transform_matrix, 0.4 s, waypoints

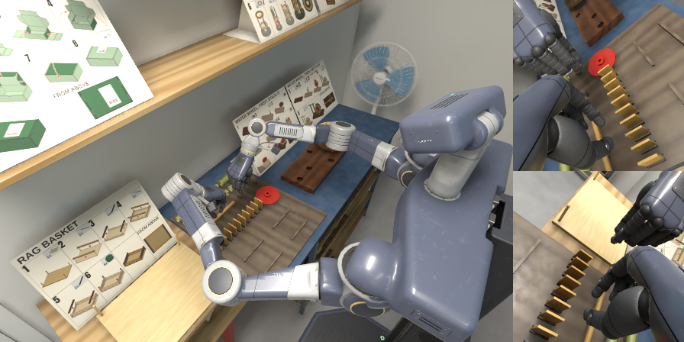R 597 5 199, 0 0 -100, 0 100 0, 5, tips 15 32 125, 16 61 125, 6 44 74, -10 40 66, -22 39 59. L 596 146 198, 0 0 -100, 0 100 0, 6, tips 15 -32 124, 15 -61 126, 6 -43 74, -10 -40 66, -22 -39 59. Base. Camera 75 575 990, 46 -58 -67, -79 -61 -2
right matrix: -1.000 0.002 0.000 0.597 0.002 1.000 0.002 0.005 0.000 0.002 -1.000 0.199; gripper: 0.005; thumb: 0.015 0.032 0.125; index: 0.016 0.061 0.125; middle: 0.006 0.044 0.074; ring: -0.010 0.040 0.066; little: -0.022 0.039 0.059
left matrix: -1.000 -0.001 -0.003 0.596 -0.001 1.000 -0.005 0.146 0.003 -0.005 -1.000 0.198; gripper: 0.006; thumb: 0.015 -0.032 0.124; index: 0.015 -0.061 0.126; middle: 0.006 -0.043 0.074; ring: -0.010 -0.040 0.066; little: -0.022 -0.039 0.059
base: 0.000 0.000 0.000

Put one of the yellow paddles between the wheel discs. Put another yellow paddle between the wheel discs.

right matrix: -1.000 0.002 0.000 0.597 0.002 1.000 0.007 0.002 0.000 0.007 -1.000 0.200; gripper: 0.006; thumb: 0.015 0.032 0.124; index: 0.015 0.062 0.126; little: -0.021 0.039 0.059
left matrix: -1.000 -0.001 -0.002 0.596 -0.001 1.000 0.000 0.143 0.002 0.000 -1.000 0.199; thumb: 0.015 -0.031 0.124; index: 0.016 -0.062 0.126; middle: 0.006 -0.043 0.073; little: -0.021 -0.039 0.059
base: -0.002 0.027 0.001
